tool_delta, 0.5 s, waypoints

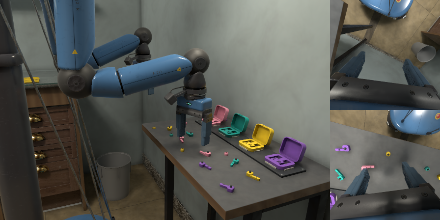R 87 315 757, 0 100 0, -72 0 69, 82. L -92 263 1158, 0 100 0, -66 0 75, 94. Base. Camera 358, 0 29 96, 100 -1 0

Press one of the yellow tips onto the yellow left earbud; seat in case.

R530515517500500474440 L501500500500500500500 B500500500
